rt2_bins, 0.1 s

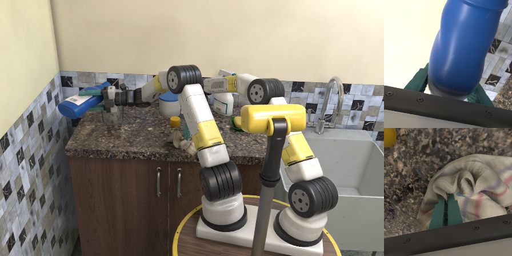R 493 380 21, -10 24 -96, -1 -97 -24, 4. L 412 828 181, -29 95 -7, 10 -4 -99, 61. Camera -1008 35 947, 85 18 -49, 23 -97 4

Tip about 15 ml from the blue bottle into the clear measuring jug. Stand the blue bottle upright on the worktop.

0 131 118 128 128 128 128 252 128 128 128 128 128 128 131
